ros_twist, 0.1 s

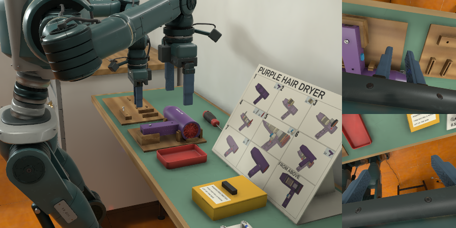R 288 -390 256, 0 0 -100, 0 -100 0, 110. L 303 31 99, 0 -1 -100, 7 100 -1, 24. Base. Camera -47 -1270 543, 32 88 -34, 94 -34 0

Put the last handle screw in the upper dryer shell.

right_twist: {linear: {x: 0.000, y: 0.000, z: 0.000}, angular: {x: 0.00, y: 0.00, z: 0.00}}
right_gripper: {position: 0.110}
left_twist: {linear: {x: -0.014, y: 0.162, z: -0.008}, angular: {x: -0.01, y: 0.03, z: 2.03}}
left_gripper: {position: 0.024}
cmd_vel: {linear: {x: 0.000, y: 0.000}, angular: {z: 0.00}}
